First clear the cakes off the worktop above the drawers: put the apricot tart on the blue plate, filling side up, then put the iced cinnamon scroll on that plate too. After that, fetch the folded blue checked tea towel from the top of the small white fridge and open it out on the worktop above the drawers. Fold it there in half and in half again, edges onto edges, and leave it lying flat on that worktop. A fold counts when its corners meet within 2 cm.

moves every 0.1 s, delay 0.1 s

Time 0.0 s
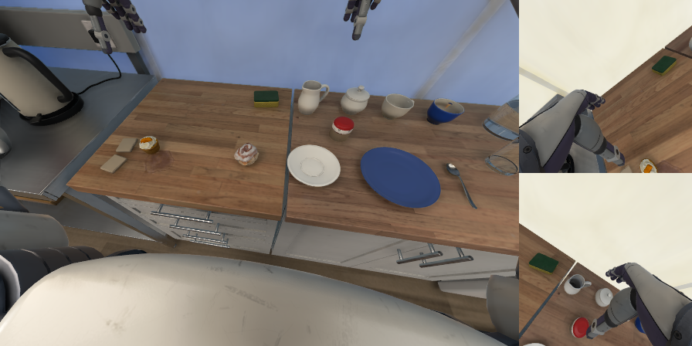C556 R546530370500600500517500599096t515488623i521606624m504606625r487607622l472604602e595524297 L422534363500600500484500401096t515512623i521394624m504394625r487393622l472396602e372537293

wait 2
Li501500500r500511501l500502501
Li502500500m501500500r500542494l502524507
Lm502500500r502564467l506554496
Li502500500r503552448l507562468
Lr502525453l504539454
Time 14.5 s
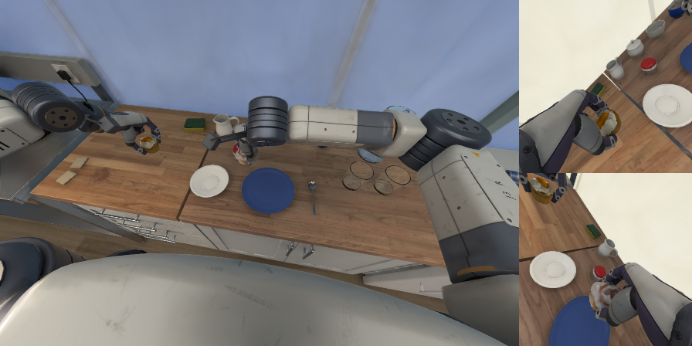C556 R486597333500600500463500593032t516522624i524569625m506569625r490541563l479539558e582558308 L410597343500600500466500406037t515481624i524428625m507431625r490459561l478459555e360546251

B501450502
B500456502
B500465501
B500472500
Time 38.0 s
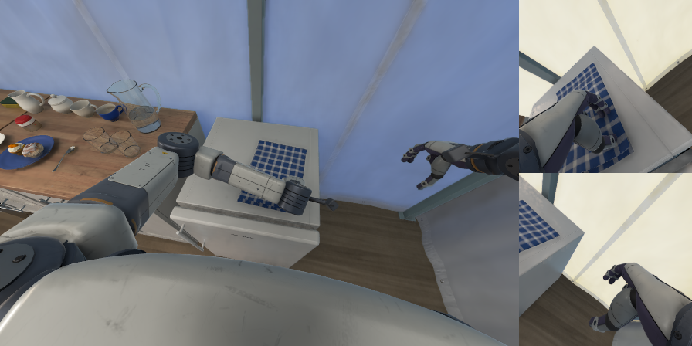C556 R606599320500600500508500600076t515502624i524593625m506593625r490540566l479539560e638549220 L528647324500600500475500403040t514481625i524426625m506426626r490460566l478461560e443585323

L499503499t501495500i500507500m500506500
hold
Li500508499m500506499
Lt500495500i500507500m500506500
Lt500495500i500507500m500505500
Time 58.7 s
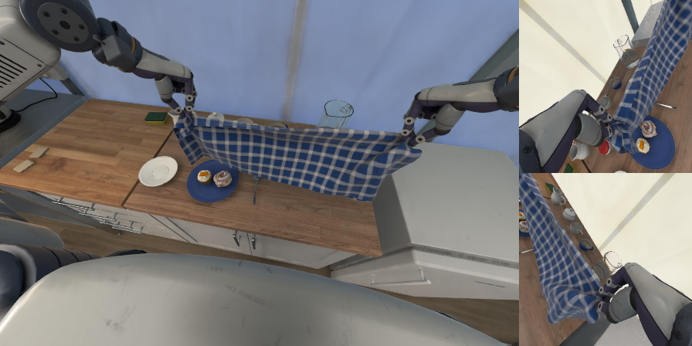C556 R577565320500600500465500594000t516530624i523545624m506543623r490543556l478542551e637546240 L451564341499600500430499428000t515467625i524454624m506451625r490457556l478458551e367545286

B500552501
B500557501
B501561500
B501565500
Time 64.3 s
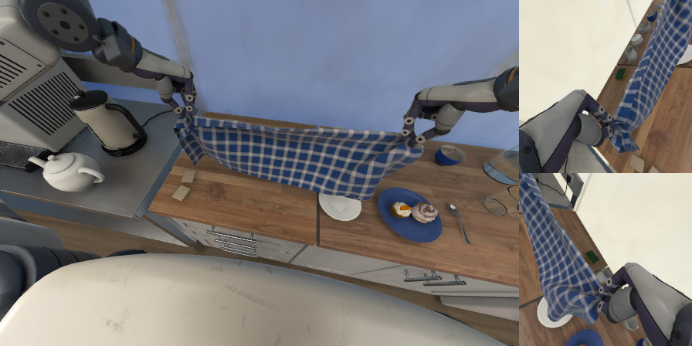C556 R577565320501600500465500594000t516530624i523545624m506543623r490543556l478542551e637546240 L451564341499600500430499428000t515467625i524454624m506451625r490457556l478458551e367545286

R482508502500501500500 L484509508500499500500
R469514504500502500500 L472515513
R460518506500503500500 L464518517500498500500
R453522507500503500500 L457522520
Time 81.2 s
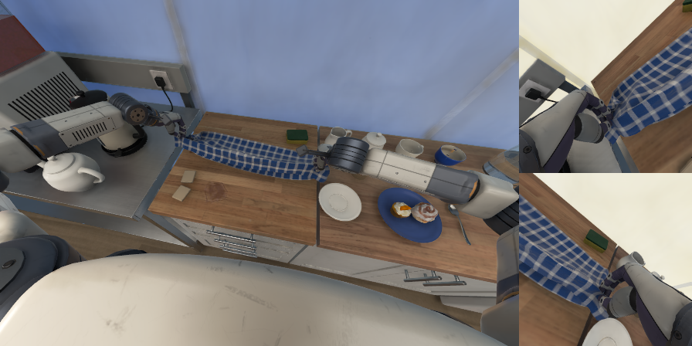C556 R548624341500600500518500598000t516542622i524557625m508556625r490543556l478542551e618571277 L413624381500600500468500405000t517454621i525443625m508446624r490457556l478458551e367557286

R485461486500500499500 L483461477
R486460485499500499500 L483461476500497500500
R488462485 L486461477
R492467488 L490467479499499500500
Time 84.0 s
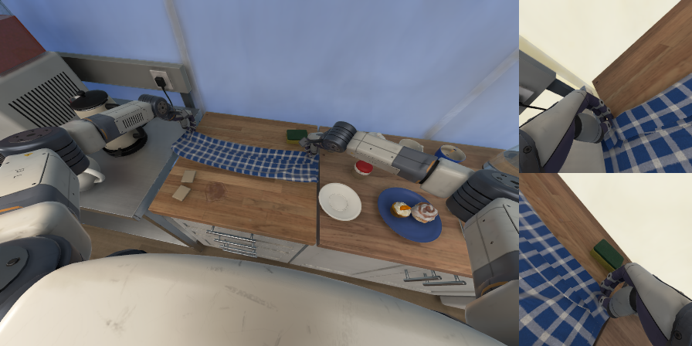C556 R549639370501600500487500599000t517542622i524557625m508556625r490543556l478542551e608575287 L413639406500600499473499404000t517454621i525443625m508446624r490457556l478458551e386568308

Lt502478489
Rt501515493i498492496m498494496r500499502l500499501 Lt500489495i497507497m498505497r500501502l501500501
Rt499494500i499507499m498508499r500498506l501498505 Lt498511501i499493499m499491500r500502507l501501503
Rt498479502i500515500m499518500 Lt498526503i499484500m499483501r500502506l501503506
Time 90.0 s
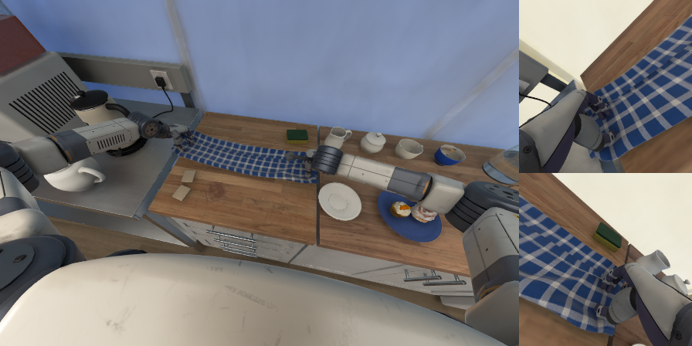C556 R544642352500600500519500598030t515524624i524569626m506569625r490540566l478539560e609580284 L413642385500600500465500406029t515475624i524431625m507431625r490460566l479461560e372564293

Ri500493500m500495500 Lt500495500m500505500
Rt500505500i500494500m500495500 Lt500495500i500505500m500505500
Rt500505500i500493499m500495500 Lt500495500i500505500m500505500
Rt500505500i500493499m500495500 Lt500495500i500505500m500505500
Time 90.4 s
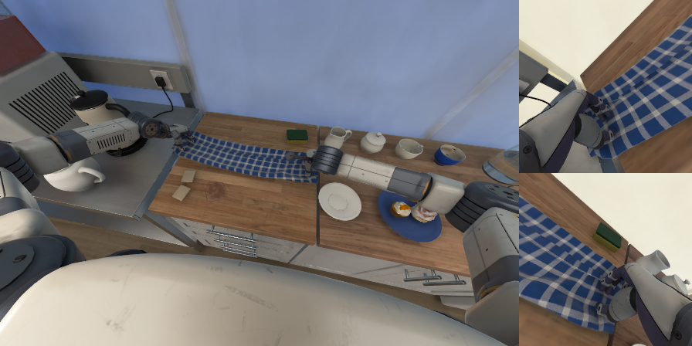C556 R544642352500600500519500598020t515529625i524563626m506564625r490540566l478539560e609580284 L413642384500600500465500406021t515471625i524435625m507436625r490460566l479461560e372564293

Rt500506499i500493499m500495500 Lt500494500i500505500m500505500
R500505500t500506500i500494500m500495500 Lt500494500i500505500m500505500
Rt500506500i500495500m500495500 Lt500493499i500506500m500505500
Rt500501500i500494500m500495500 Lt500492499i499506500m500505500
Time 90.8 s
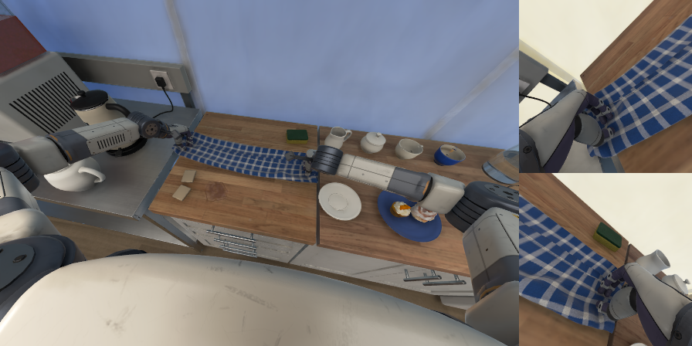C556 R544642352500600500519500598012t515531625i524557625m506559625r490540566l478539560e609580284 L413642385500600500465500406013t515468625i524440626m507441625r490460566l479461560e372564293

Rt500501499i500494499m500495500 Lt500492499i499507499m500505500
R501504501i499494499m500495500 L499505500t500498499i499505499m500505500
Ri499494499m500495500 Li500502499m500505500
Rm500495500 Lm500506499
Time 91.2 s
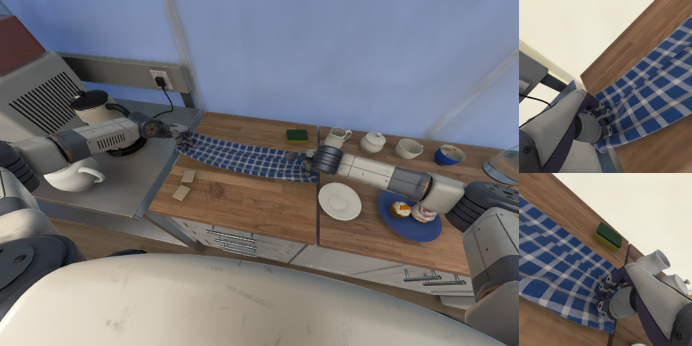C556 R544642352500600499519501598005t515531625i524550625m507553625r490540566l478539560e609580284 L413642385500600500465500406003t515464625i524445626m507448626r490460566l479461560e372564293

Rt500506499i499499500m500499500 Lt501487497i499506498m499504498r500500499l500500499
R500504500t502519495i498495498m499494497r500500498l501500498 Lt503474491i497511496m499508494r500500497l500500497
Rt503531488i496489495m498488493r500500497 Lt504464484i496516493m498512491l501500497
Rt504535484i495485493m498485491l501500497 Lt504466483i496516493m498513491r500500497
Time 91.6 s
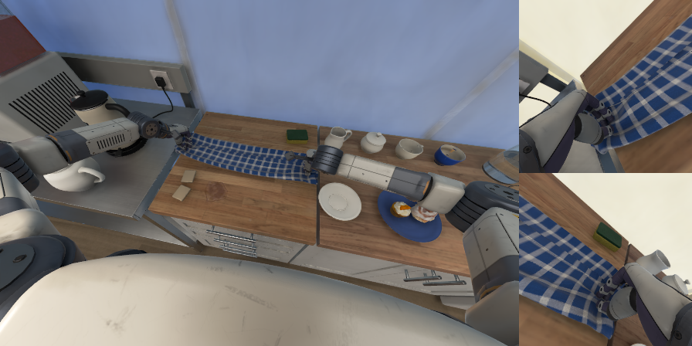C556 R544642352500600499519500598002t515532625i523548625m507550625r490540566l478539560e609580283 L413642384500600500465500406001t515464625i524446625m507451625r490460566l479461559e372564293

Rr500500497l501500497 Lr500500497l501499498
R501504501r500500497 Lm498514492l501500498
Rt504533485m498485492l501500498 Lt504468484i494514494r500500497l500500498
Ri494486493r500500497l500500498 Lr500500497l500500498
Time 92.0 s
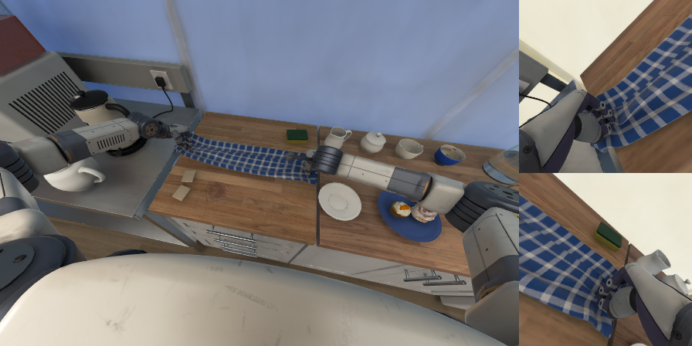C556 R544642351500600499519501598000t515536624i524546624m506548625r490540563l479539556e609580284 L413642384500600500465500406000t515460624i526449625m507449625r490460562l479460556e372564293

Rl500500498 Ll500500498
Rt503533485m498486491r500501497l500500498 Lr500499497l500499498
R500503501r500501497l500501498 Ll500499498
R500496501 L499497500
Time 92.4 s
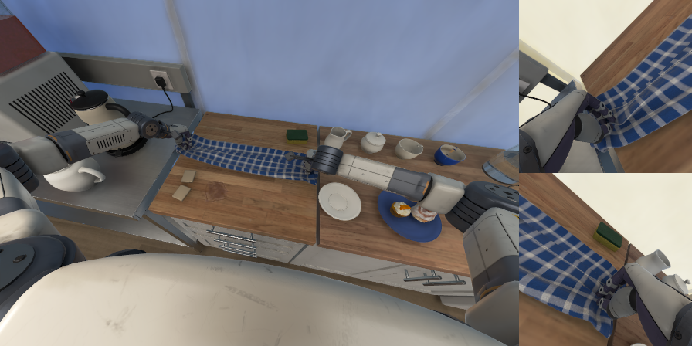C556 R544642352500600499518500598000t516536624i524547625m506547625r490540559l479539554e609580284 L413642384500600500465500406000t515460624i526449625m506449625r490460558l479460553e372564293

R500487501r500501498l500501499 L499488500r499499499l500499499
R500475501m498485491l500501499 L499477501l500499499
R500468499t503533484r500501499 L500468500r500499499
R500465499r500501499l500501499 L501463499r500499499
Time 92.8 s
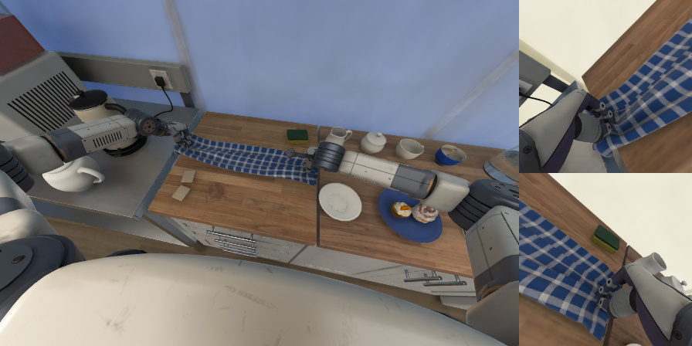C556 R544637351500600499519501598000t516537624i524547625m506548625r490541557l478540552e610578283 L413638384500600499465499406000t515459624i526450625m506449625r490459557l478459551e371562291

R500465500 L500464499r500498499
R500470500r499501499 L500470501
R500477500 L500477501
R500486500 L500486500
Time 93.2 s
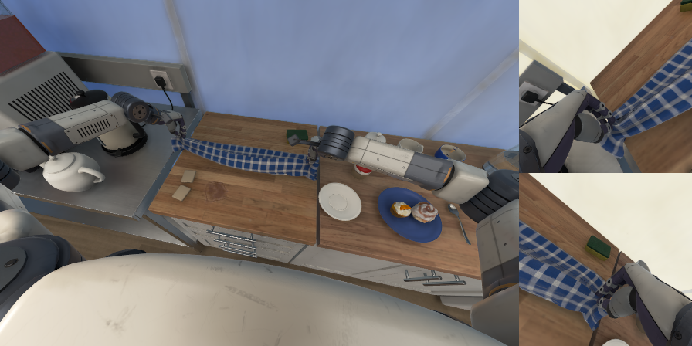C556 R544624351500600499519501598000t516537624i524547625m506547625r490542556l478541551e612572285 L413624384500600500465499406000t515459624i526450625m506449625r490457556l478458551e369559289

R500494500
L500499500
hold
hold
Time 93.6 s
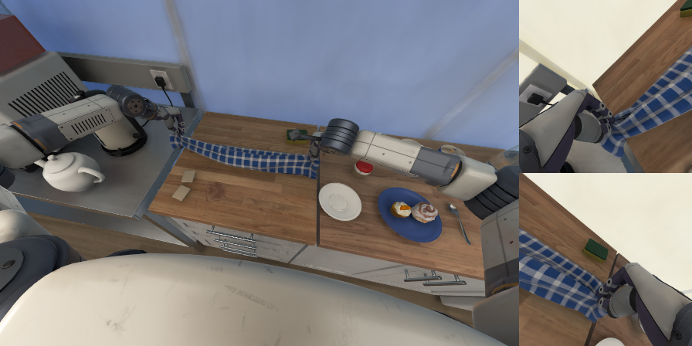C556 R544620351500600499519501598000t516537624i524547625m506547625r489543556l478541551e612570285 L413620384500600499465499406000t515459624i526450625m506449625r490457556l478458551e369558289

hold
R500490498 L500490498
R500479495 L499480496
R500466492 L499466494
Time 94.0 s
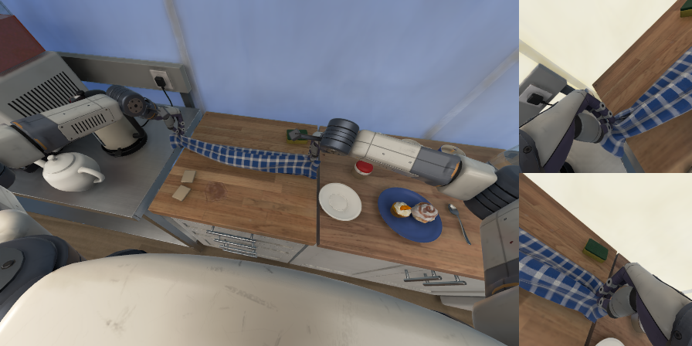C556 R544620351500600499519501598000t516537624i524547625m506547625r489543556l478541551e612569285 L413620383500600499465499406000t515459624i526450625m506449625r490457556l478458551e369558288

R500459490 L499459491500499500500
R499454488 L499454490500498500500
R499453487 L499455488e494486491
R499455484 L499456486500498500500
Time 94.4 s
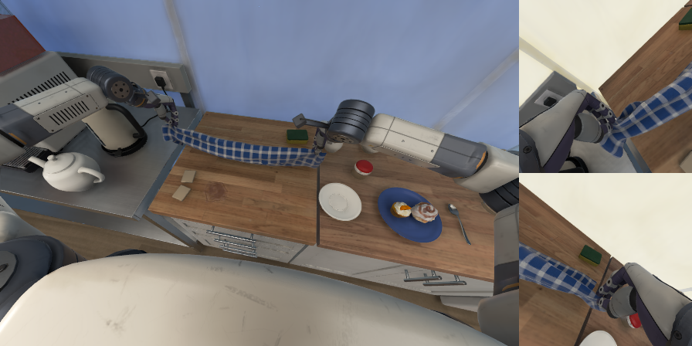C556 R544604347500600500519500598000t516537624i524547625m506547625r489543556l478541551e614562285 L413604381500600500467500406000t515459624i526450625m506449625r490457556l478458551e367554285

R499458481500500500500 L499458484
R498460478 L499460482499498501500
R498462476 L499462480499498500500
R498464475 L498464479500498500500
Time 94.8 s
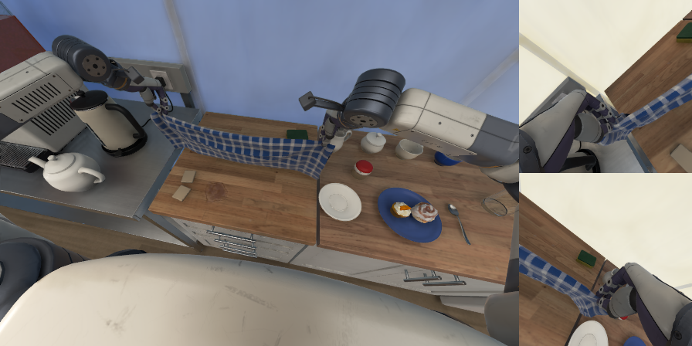C556 R544587340500600500519500598000t516537624i524547625m506547625r489543556l478541551e615554285 L413588374500600500469499405000t515459624i526450625m506449625r490457556l478458551e364550281

R499466476 L498466480500498500500
R499472480e501480498 L498472483
R499480485e501478497 L499479488499499500500
R499489492e502484497 L500489493
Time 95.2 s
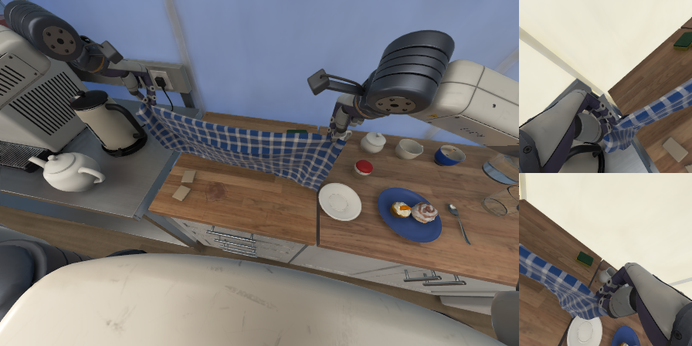C556 R543574331500600500519500598000t516537624i524547625m506547625r489543556l478541551e616547285 L412574367499600500472500404000t515459624i526450625m506449625r490457556l478458551e363548276

L500496498500499500500
hold
hold
hold
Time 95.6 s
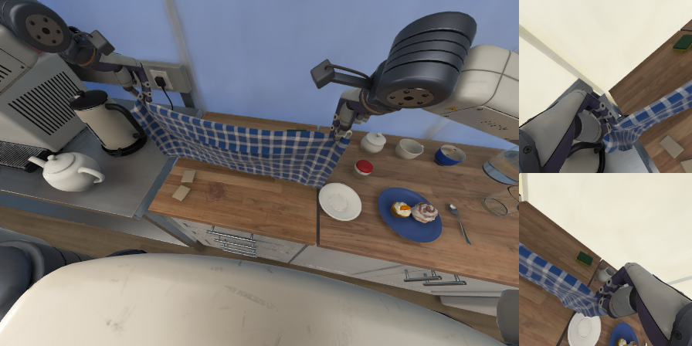C556 R543571329500600500519500598000t516537624i524547625m506547625r489543556l478541551e617543284 L412571365500600499473499404000t515459624i526450625m506449625r490457556l478458551e362547276

hold
hold
hold
hold
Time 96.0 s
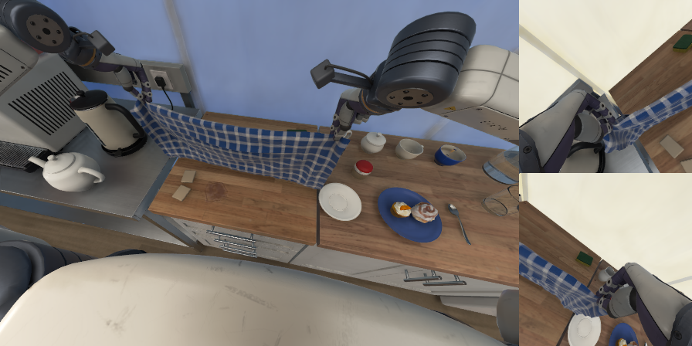C556 R543571329500600500519500598000t516537624i524547625m506547625r489543556l478541551e617543284 L412571365500600499473499404000t515459624i526450625m506449625r490457556l478458551e362547276

hold
hold
hold
hold
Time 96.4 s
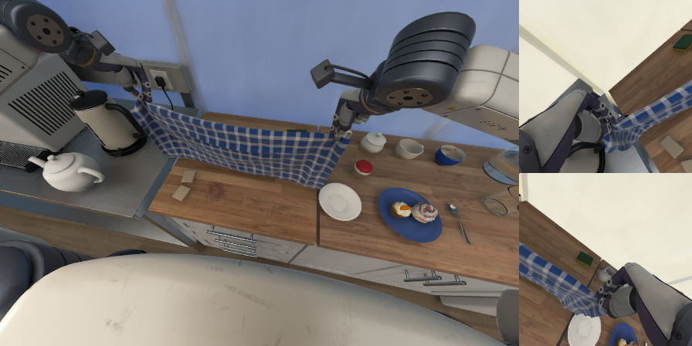C556 R543571329500600500519500598000t516537624i524547625m506547625r489543556l478541551e617543284 L412571365500600499473499404000t515459624i526450625m506449625r490457556l478458551e362547276

hold
hold
hold
hold
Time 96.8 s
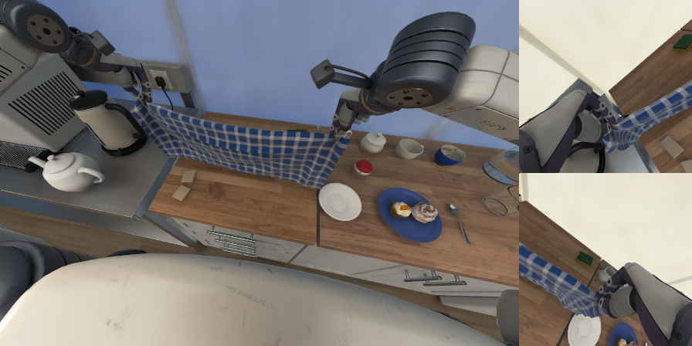C556 R543571329500600500519500598000t516537624i524547625m506547625r489543556l478541551e617543284 L412571365500600499473499404000t515459624i526450625m506449625r490457556l478458551e362547276

hold
hold
hold
R496502492 L499502499500501500500
R492504484e500492500 L498504499500503500500
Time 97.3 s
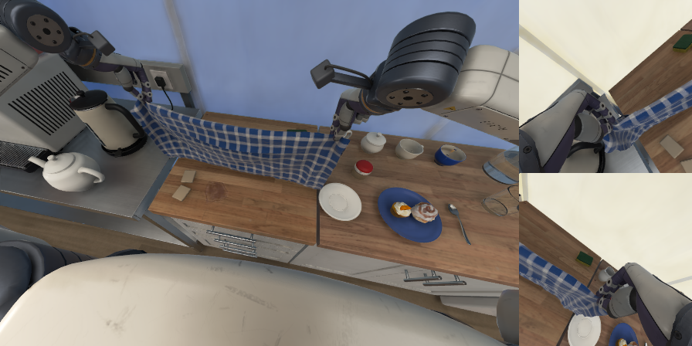C556 R543571329500600500519500598000t516537624i524547625m506547625r489543556l478541551e617543284 L412571365500600499473499404000t515459624i526450625m506449625r490457556l478458551e362547276

R488507478e498487501 L496508498500504500500
R488510477e497490502 L496510500500504500500
R492516487 L498516504
R498522501 L501522510
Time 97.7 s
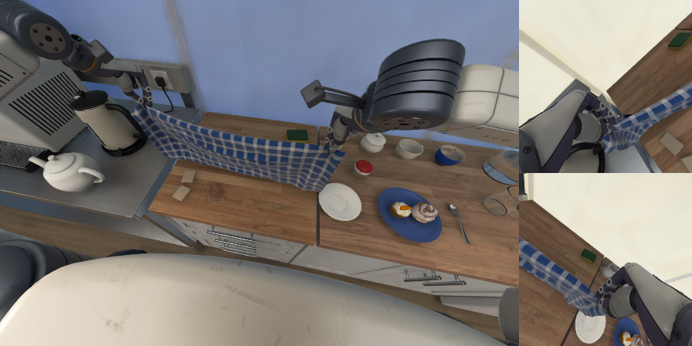C556 R539574321500600500519500598000t516537624i524547625m506547625r489543556l478541551e616540284 L411574364499600499469499405000t515459624i526450625m506449625r490457556l478458551e362547274

R502524513500499500500 L504525515
R505524518500498500500 L506524519
R506522522500497500500 L506521523
R507521524500496500500 L506520525501500500500
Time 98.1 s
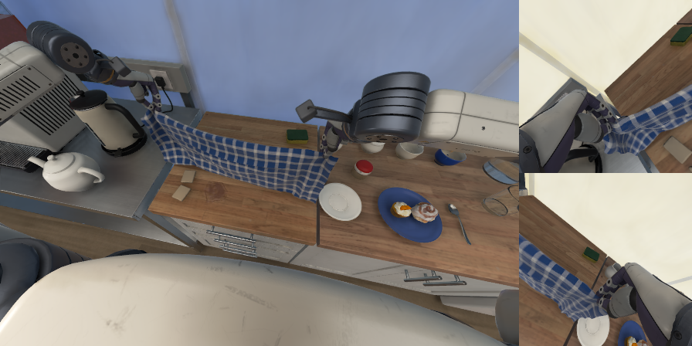C556 R539584325500600500517500599000t516537624i524547625m506547625r489543556l478541551e616544284 L412584371499600499468499405000t515459624i526450625m506449625r490457556l478458551e363549277

R507523527500495500500 L507523527e509503520
R507525528500495500500 L507525528502500499500
R507527529501496500500 L508527530503500499500
R507528528501496500500 L507529529504500499500
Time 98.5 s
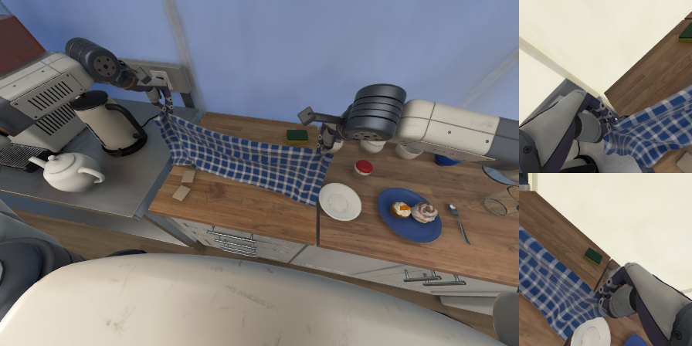C556 R542592335501600499511501599000t516537624i524547625m506547625r489543556l478541551e618550283 L414592380500600500468500405000t515459624i526450625m506449625r490457556l478458551e367551285

R507528528501496500500 L507530529504500499500
R507529528500495500500 L507529529503500499500
R507530527500495500500 L507529529503500499500
R507530527501495501500 L507530529503500499500
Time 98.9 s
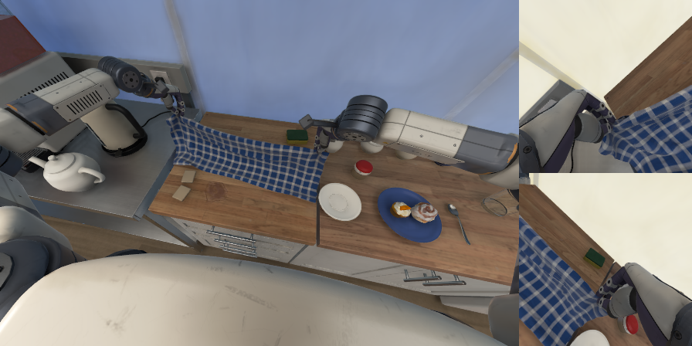C556 R544603346501600499506501600000t516537624i524547625m506547625r489543556l478541551e617555283 L417603392502600504468504405000t515459624i526450625m506449625r490457556l478458551e372555293

R507530526501495501500 L507530528504500499500
R506530525501494500500 L507530527e519511521
R506531523500494500500 L506530527503500500500
R506531522500494500500 L506531527503500499500
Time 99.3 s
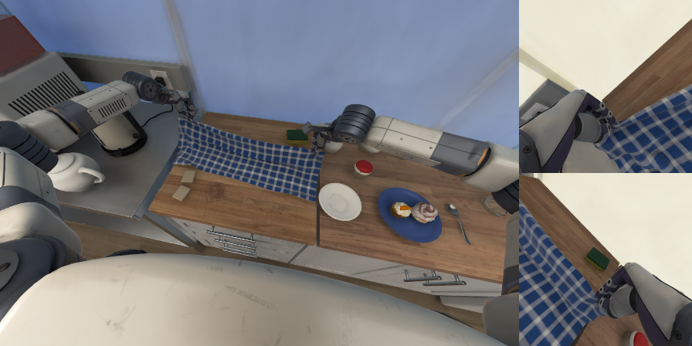C556 R547615356501600500498500600000t516537624i524547625m506547625r489543556l478541551e616561284 L420615403503600508467508406000t515459624i526450625m506449625r490457556l478458551e378560301

R506531521501494500500 L507532525503500499500
R505531520501494500500 L506531524503500499500
R504528516501496500500 L505528521
R503525512500497500500 L504526517
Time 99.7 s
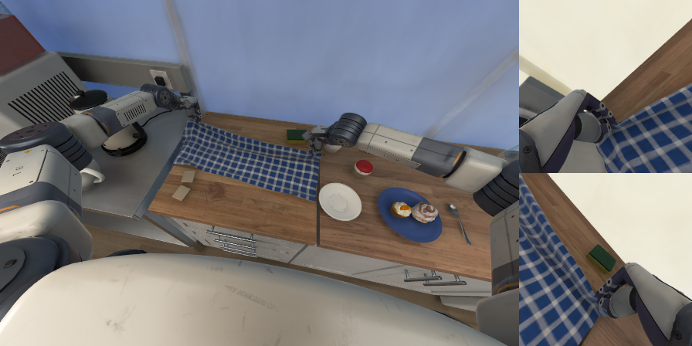C556 R549629366501600500489500599000t516537624i524547625m506547625r489543556l478541551e613566285 L423629415504599511467512406000t515459624i526450625m506449625r490457556l478458551e388567309

R502521508 L503521513
R501517505 L502517509
R501510503 L501509505501499500500
hold
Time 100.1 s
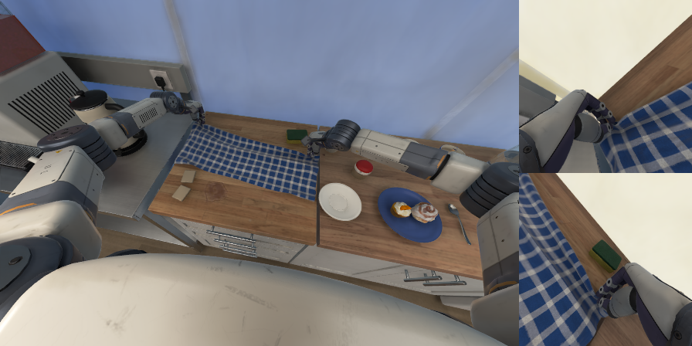C556 R550637369501600499487501599000t516537624i524547625m506547625r489543556l478541551e610569287 L424637420504599512468513406000t515459624i526450625m506449625r490457556l478458551e396572314

hold
hold
hold
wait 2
R500490501501501500500 L500492501
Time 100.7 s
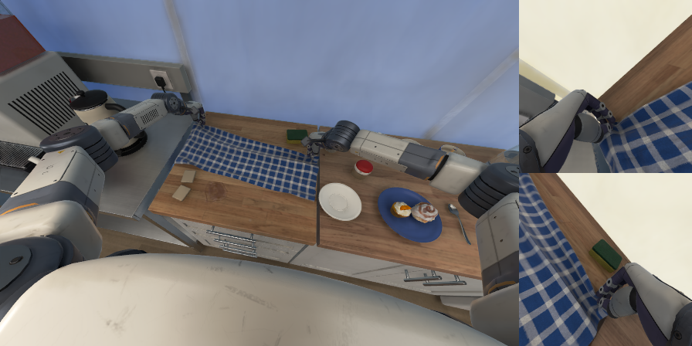C556 R550637369501600500487500599000t516537624i524547625m506547625r489543556l478541551e610570287 L424637420504599512468513406000t515459624i526450625m506449625r490457556l478458551e397573314

R500480501502501500500 L500484502
R501470502502502500500 L500477503501500500500
R501467502502502501500 L500475503
R501465503502502501500 L500473504501501500500e496486501
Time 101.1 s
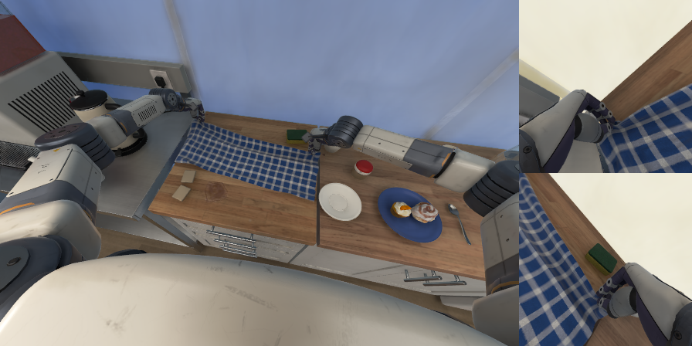C556 R550632369501600501488499599000t516537624i524547625m506547625r489543556l478541551e611567287 L424634420504599512468513406000t515459624i526450625m506449625r490457556l478458551e396570314

R501465504502501500500 L499473504501500500500
R501465504502502500500 L499473504501500500500
R501465503502502500500 L500473503501500499500
R501465503503502500500 L500473503
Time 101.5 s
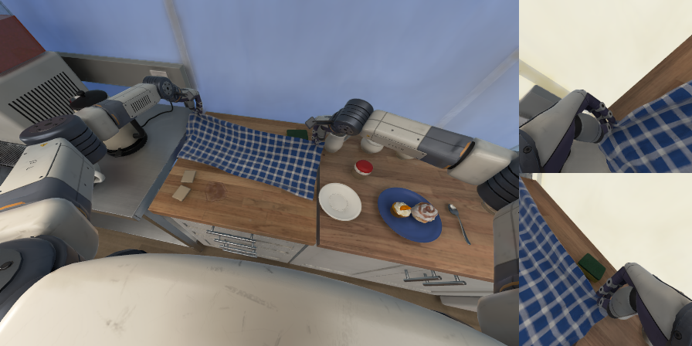C556 R550617371500600504491496599000t516537624i524547625m506547625r489543556l478541551e613562287 L424622422504599514468515406000t515459624i526450625m506449625r490457556l478458551e394566314

R501467502502502500500 L500473503501500500500
R501471502502501500500 L500477503501500500500
R501476502501501500500 L500482503
R501487501 L499490502
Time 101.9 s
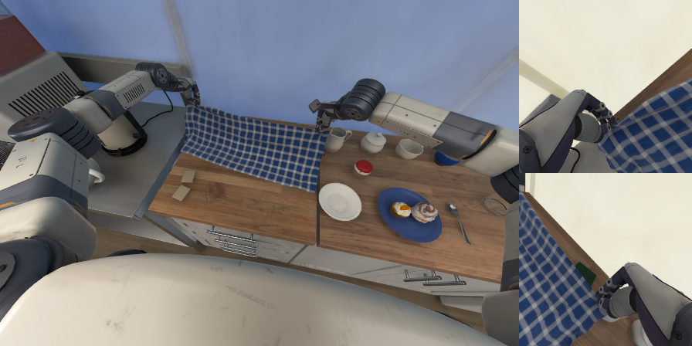C556 R551604372500600508494492599000t516537624i524547625m506547625r489543556l478541551e614556287 L424612423505599515468516407000t515459624i526450625m506449625r490457556l478458551e393562314

R500495501 L500496501
hold
hold
hold
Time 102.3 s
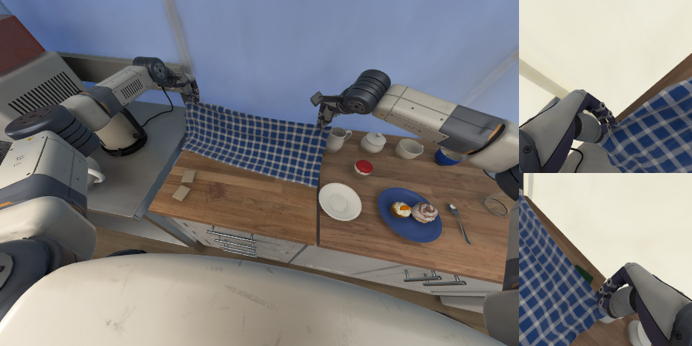C556 R551600372500600508494492600000t516537624i524547625m506547625r489543556l478541551e614555287 L424609424505599515468516407000t515459624i526450625m506449625r490457556l478458551e393561315

R500500500501500500500
hold
hold
hold
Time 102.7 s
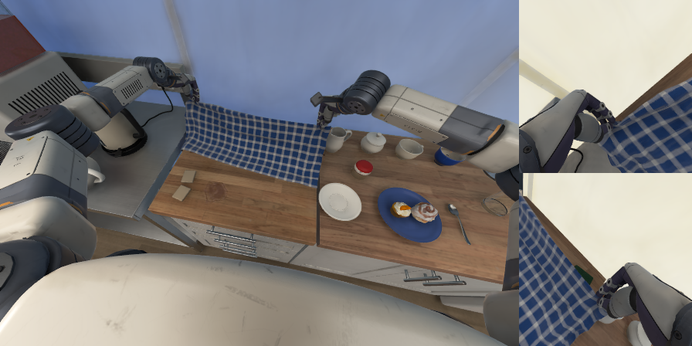C556 R551600372500600509494491599000t516537624i524547625m506547625r489543556l478541551e614555287 L424609424505599515468516407000t515459624i526450625m506449625r490457556l478458551e393561315

hold
hold
hold
hold
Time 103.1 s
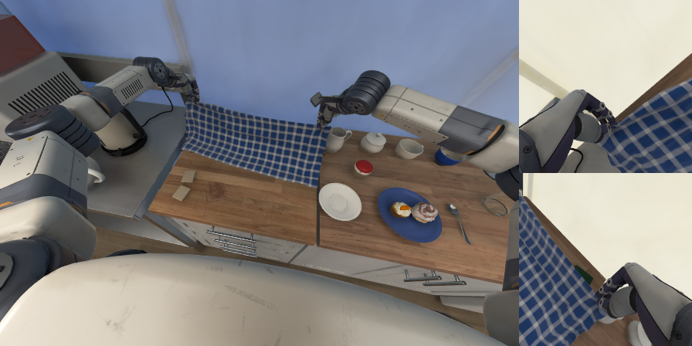C556 R551601372500600509494491599000t516537624i524547625m506547625r489543556l478541551e614555287 L424609424505599515468516407000t515459624i526450625m506449625r490457556l478458551e393561315

hold
hold
hold
hold
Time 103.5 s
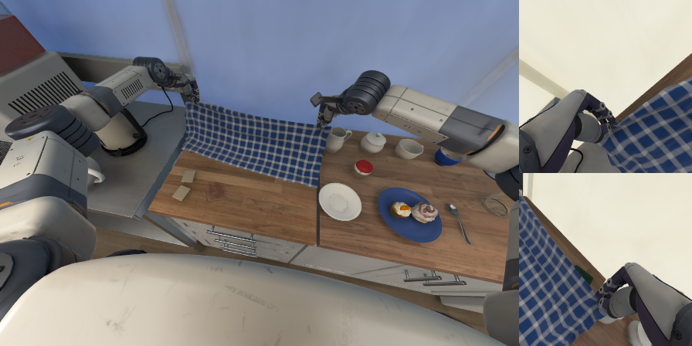C556 R551601372500600509494491599000t516537624i524547625m506547625r489543556l478541551e614555287 L424609424505599515468516407000t515459624i526450625m506449625r490457556l478458551e393561315

hold
hold
hold
hold
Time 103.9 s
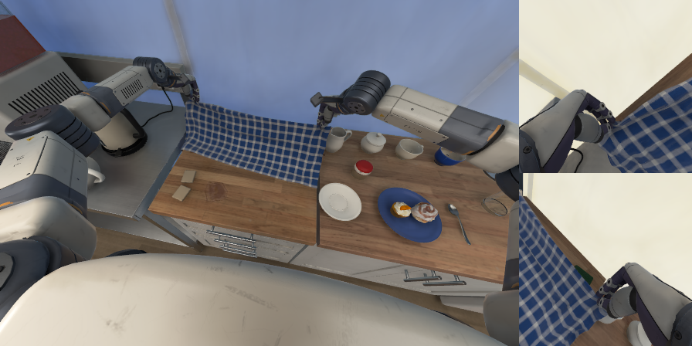C556 R551601372500600509494491599000t516537624i524547625m506547625r489543556l478541551e614555287 L424609424505599515468516407000t515459624i526450625m506449625r490457556l478458551e393561315

hold
hold
hold
hold
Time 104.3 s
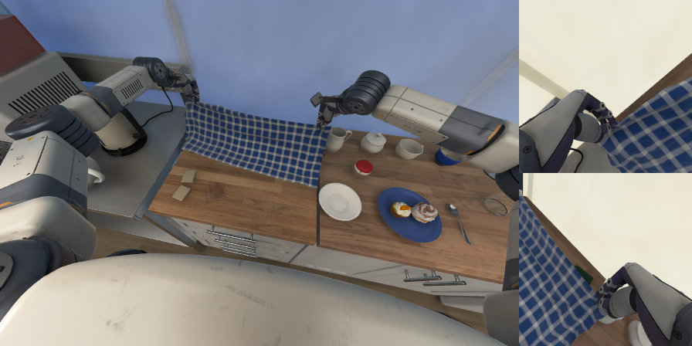C556 R551601372500600509494491599000t516537624i524547625m506547625r489543556l478541551e614555287 L424609424505599515468516407000t515459624i526450625m506449625r490457556l478458551e393561315

hold
hold
hold
hold
hold
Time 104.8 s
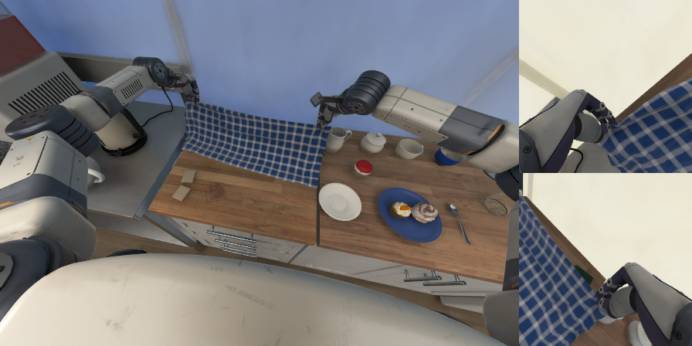C556 R551601372500600509494491599000t516537624i524547625m506547625r489543556l478541551e614555287 L424609424505599515468516407000t515459624i526450625m506449625r490457556l478458551e393561315

hold
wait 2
R498496492499502500500 L497495492499500501500
R496493484498504500500 L495489483498500501500
R494489475498505500500 L492482473497500501500e476487484
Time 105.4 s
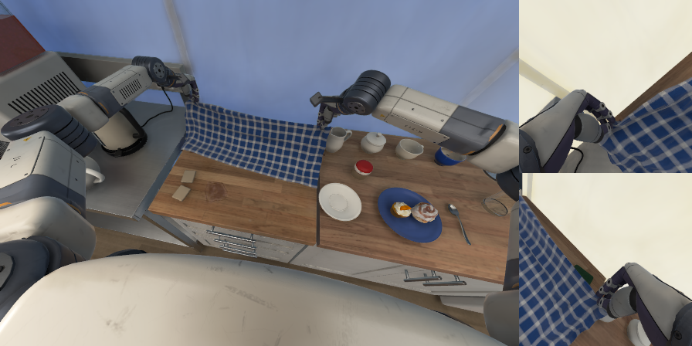C556 R550600370500600508496492600000t516537624i524547625m506547625r489543556l478541551e614555286 L423608422504599515468515406000t515459624i526450625m506449625r490457556l478458551e392561314

R492487469498506500500 L491478466495500501500e474483481
R491485467497507500500 L490476464495500502500
R491485467497508500500 L491477463494500502500
R491486468497508500500 L491477464494500502500
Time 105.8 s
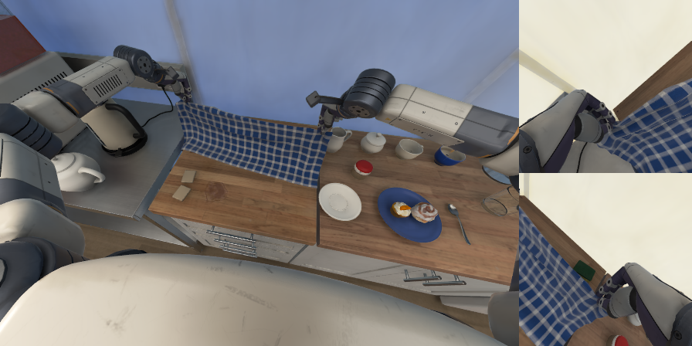C556 R547595359501600505505495600000t516537624i524547625m506547625r489543556l478541551e616552285 L420600409502600509468510406000t515459624i526450625m506449625r490457556l478458551e382555307

R491486467497508500500 L490477464494500501500
R492486466497507500500 L490477464495501501500
R491486465497505500500 L491478463495501501500
R492486465498504500500 L492480463
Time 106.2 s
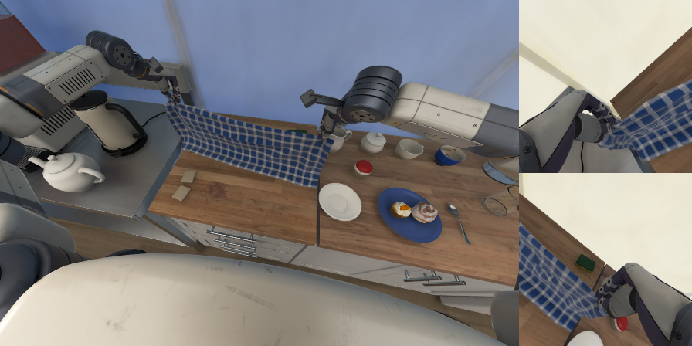C556 R544590347501600502514498599000t516537624i524547625m506547625r489543556l478541551e616549285 L417592396501600503468503405000t515459624i526450625m506449625r490457556l478458551e374551297

R492486464498503500500 L492482464497500501500
R492486463 L493484464
R492486464e501486498 L494485465
R493484466e501485498 L494484467
